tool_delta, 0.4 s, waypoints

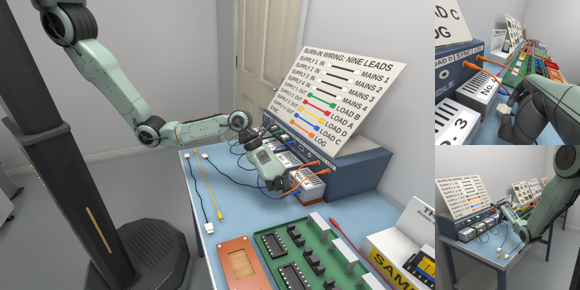R 194 509 539, 33 94 10, 29 0 -96, 8, tips 22 37 129, 24 74 131, 8 54 76, -14 52 67. Base. Camera 547, -2 53 85, 100 4 0

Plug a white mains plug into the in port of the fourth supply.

R500504501500501500492t502517492i503483491m500501499r500500499 B500500500
